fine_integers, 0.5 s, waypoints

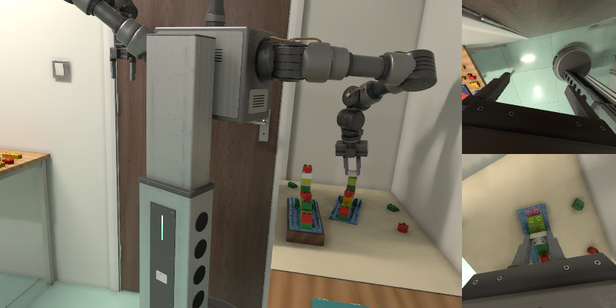R 434 -397 137, 23 -11 -97, 13 -98 14, 30. L 140 545 426, 0 0 -100, 0 -100 0, 110. Base. Camera -896 -687 496, 82 52 -24, 55 -84 6
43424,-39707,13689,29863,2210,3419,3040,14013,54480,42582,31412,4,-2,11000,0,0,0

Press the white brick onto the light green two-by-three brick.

43672,-39937,13089,29878,2184,3549,26,13954,54456,42545,31412,6,0,11000,56,-1,-7
